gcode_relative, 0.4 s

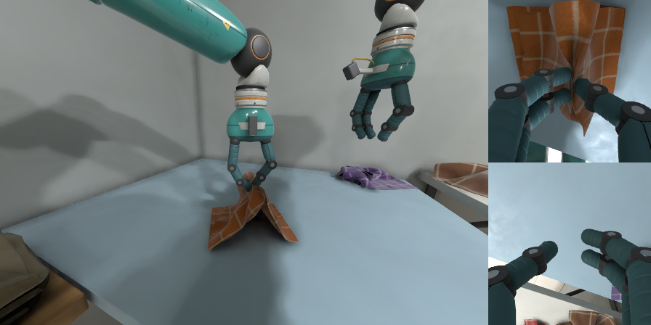R 518 -314 159, -1 -1 -100, 100 1 -1, 23, tips 0 -21 145, 12 19 147, -12 19 147. L 511 -48 59, 0 0 -100, -1 -100 0, 0, tips 0 12 145, 12 -6 147, -12 -4 145. Base. Head -5 15. Camera 195 -8 187, 96 -8 -26, -9 -100 0

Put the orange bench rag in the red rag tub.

T1 G91 G1 X0.0 Y0.0 Z0.0 A0.0 B0.0 C0.0 S22.5
T2 G91 G1 X-2.8 Y4.4 Z51.7 A0.0 B0.3 C0.0 S0.0
